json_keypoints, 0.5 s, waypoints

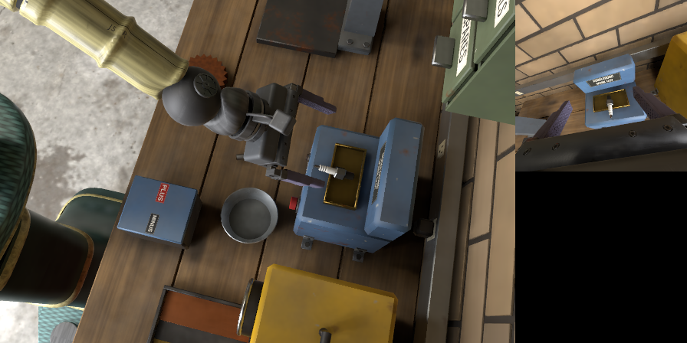R 168 -668 302, 12 -80 -58, -99 -6 -13, 110. Camera -105 -644 938, 31 9 -95, 24 -97 -2
{"arm": {"points": [153.3, -572.0, 371.7, 232.5, -664.9, 310.7, 103.9, -672.1, 293.2]}}

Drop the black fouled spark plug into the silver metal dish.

{"arm": {"points": [190.6, -581.3, 311.0, 254.0, -678.1, 238.5, 124.1, -675.3, 237.8]}}
